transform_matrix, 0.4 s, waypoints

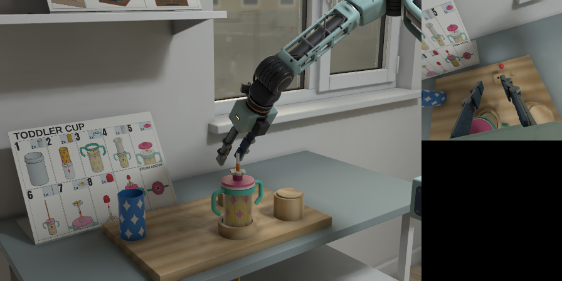R 590 220 990, 58 0 -81, -1 -100 0, 48. Camera -408 983 1362, 79 -55 -25, -58 -82 -2
matrix: 0.814 -0.008 0.581 0.590 -0.009 -1.000 -0.001 0.220 0.581 -0.004 -0.814 0.990; gripper: 0.048

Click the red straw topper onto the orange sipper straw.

matrix: 0.742 0.002 0.671 0.667 0.002 -1.000 0.001 0.176 0.671 0.000 -0.742 0.954
